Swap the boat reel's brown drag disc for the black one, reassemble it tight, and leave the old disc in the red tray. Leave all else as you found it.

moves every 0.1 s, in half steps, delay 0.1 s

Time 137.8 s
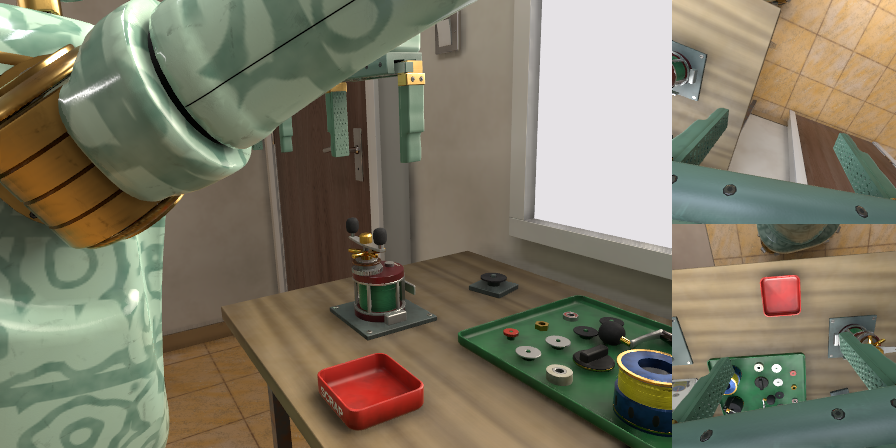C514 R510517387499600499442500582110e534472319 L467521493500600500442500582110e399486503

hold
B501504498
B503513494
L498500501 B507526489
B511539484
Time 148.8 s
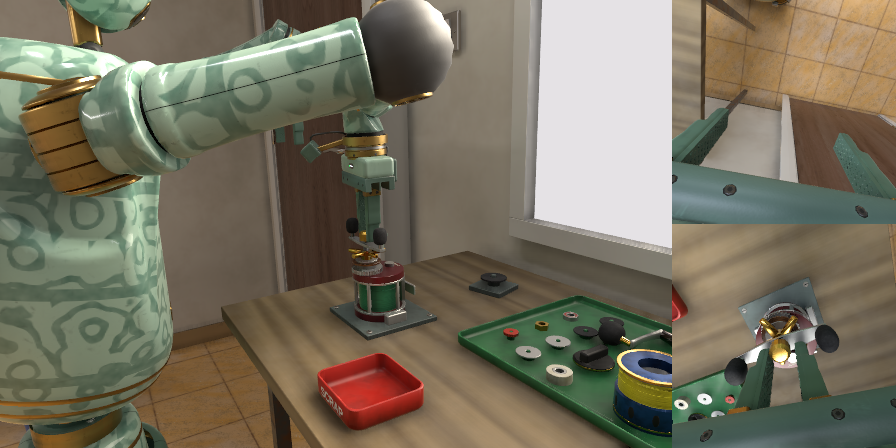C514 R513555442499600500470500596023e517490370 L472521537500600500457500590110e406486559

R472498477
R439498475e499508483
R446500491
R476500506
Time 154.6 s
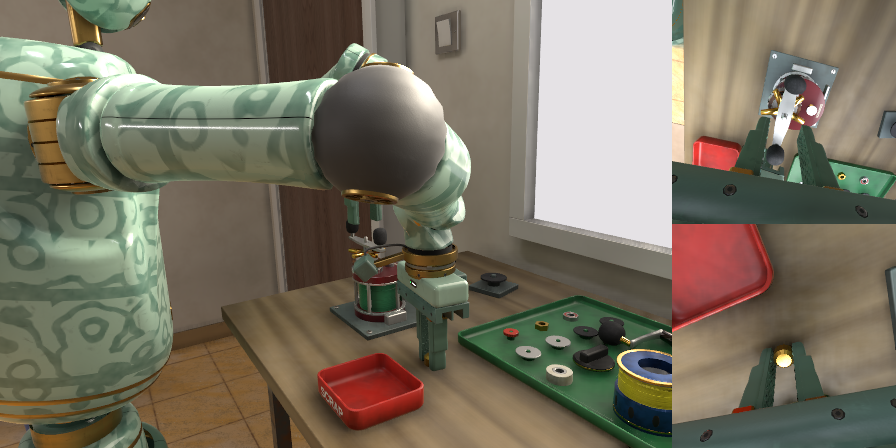C514 R528589402500600500470500595019e508507337 L509546441500600500589500546030e465509495

R500500500500500500514
hold
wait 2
R497496499
R497478499 L500504500
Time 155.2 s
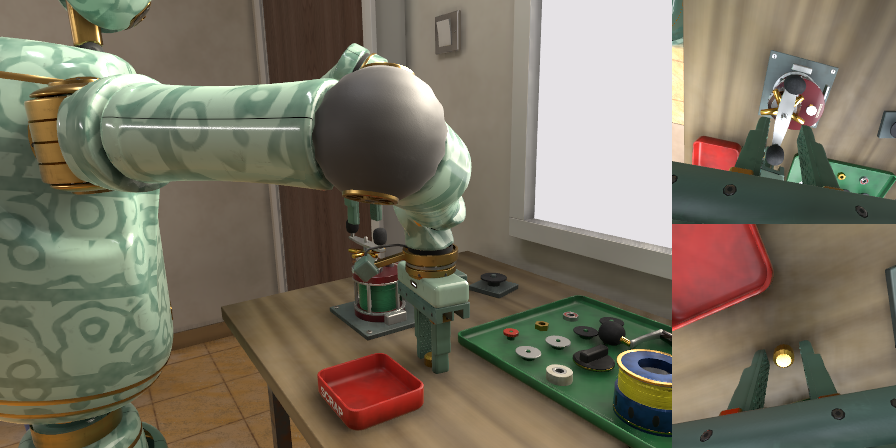C514 R528589402500600500470500595033e508507337 L509546441500600500589500546030e465509495

R499454498 L498510501500502500500
R500440500 L498524501
R498436501 L498536501
R497456499 L498540501
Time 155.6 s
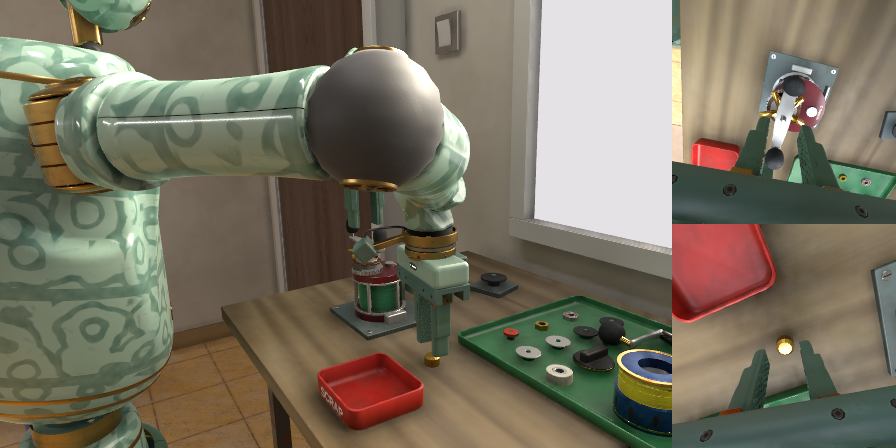C514 R528581402500600500470500595033e507504336 L509548441500600500589500545030e465511495

L498536501
L499522498
L499508498
hold
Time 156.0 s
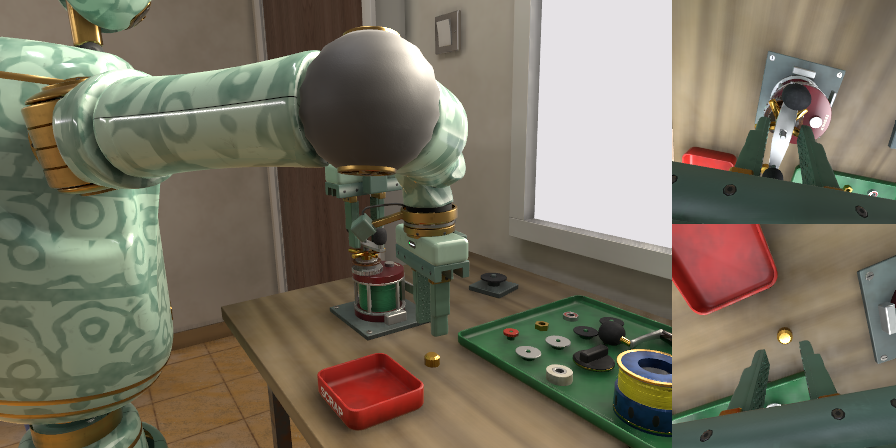C514 R528575402500600500470500595033e507501335 L509556441500600499589500545030e465517495

R498498501 L498498501502500499470
hold
hold
hold
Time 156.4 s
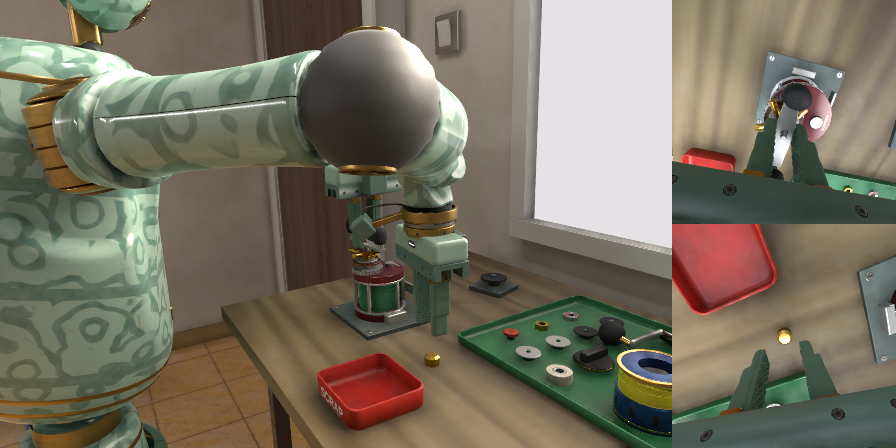C514 R528575402500600500470500595033e507501335 L509556441500600500589500545017e465517495

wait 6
L498482501
R500496500 L498466501
R500482500 L497456499
R498464501 L498460501
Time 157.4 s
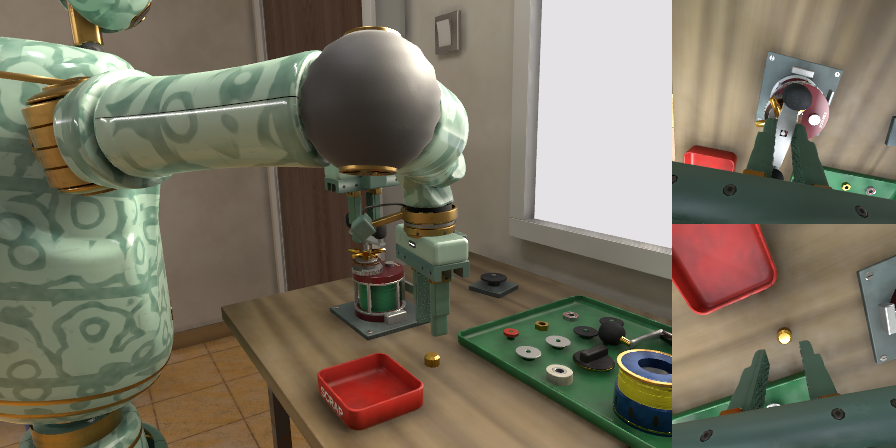C514 R528575402500600500470500595033e507501335 L509552441500600500589500545017e465514495

R496436506 L502476514
R494414516 L505490535
R488410538 L506498563e491512545
R481422561500500500533 L510500587
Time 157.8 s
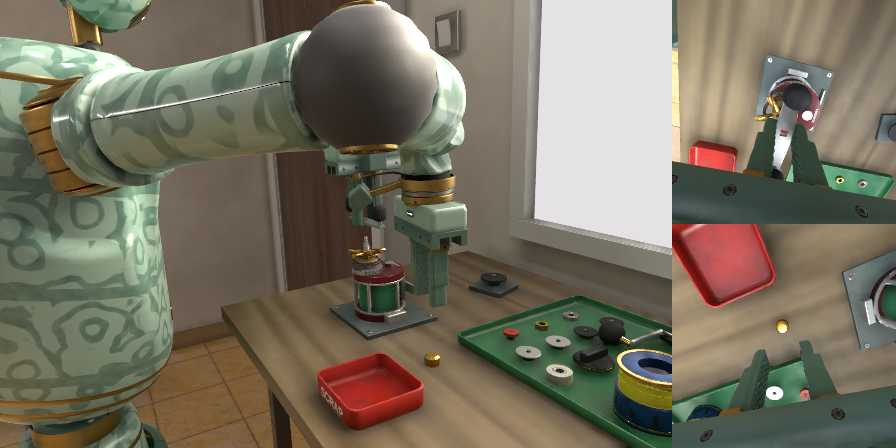C514 R528563403500600500470500595033e506497335 L510547444500600500589500545017e465510498

R475446583 L512504602
R472468595 L512506602
R470486601 L510520598
R473498597 L511536594e475538548
